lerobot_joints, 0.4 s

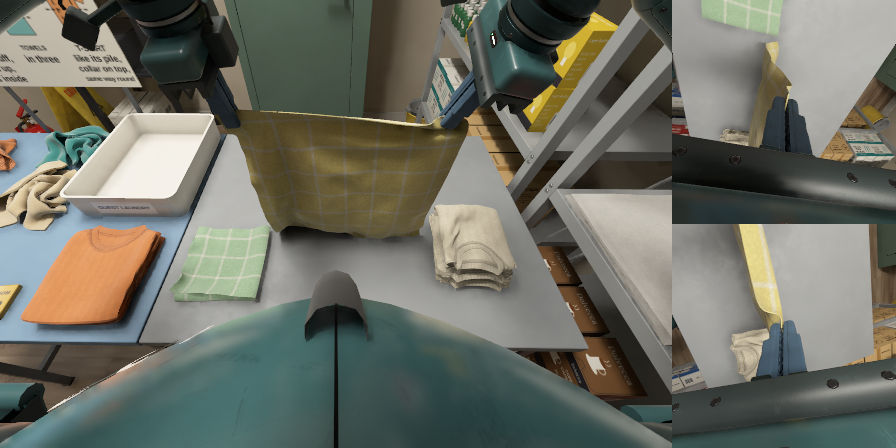R joints 82 46 -54 116 85 -101 -25, 448 -158 1139, 31 21 -93, 95 -2 31, 2. L joints 93 41 -68 109 92 -102 -23, 450 145 1139, 21 -10 -97, 98 1 21, 2. Torso joints 427. Base. Head 0 53. Camera 104 0 1347, 61 0 -79, 0 -100 0
{"right_j1.pos": 81.8, "right_j2.pos": 45.6, "right_j3.pos": -53.9, "right_j4.pos": 115.5, "right_j5.pos": 85.4, "right_j6.pos": -101.2, "right_j7.pos": -25.0, "right_grip.pos": 2, "left_j1.pos": 93.5, "left_j2.pos": 41.4, "left_j3.pos": -67.9, "left_j4.pos": 108.8, "left_j5.pos": 91.7, "left_j6.pos": -102.1, "left_j7.pos": -22.7, "left_grip.pos": 2, "t1.pos": 427.2, "forward.pos": 0.0, "left.pos": 0.0, "turn_left.pos": 0.0, "pan.pos": 0.0, "tilt.pos": 52.6}

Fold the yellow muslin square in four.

{"right_j1.pos": 80.1, "right_j2.pos": 47.3, "right_j3.pos": -53.3, "right_j4.pos": 119.9, "right_j5.pos": 89.7, "right_j6.pos": -102.7, "right_j7.pos": -21.1, "right_grip.pos": 0, "left_j1.pos": 92.2, "left_j2.pos": 43.5, "left_j3.pos": -67.8, "left_j4.pos": 114.3, "left_j5.pos": 95.4, "left_j6.pos": -102.4, "left_j7.pos": -18.8, "left_grip.pos": 0, "t1.pos": 427.1, "forward.pos": 0.0, "left.pos": 0.0, "turn_left.pos": 0.0, "pan.pos": 0.0, "tilt.pos": 52.6}
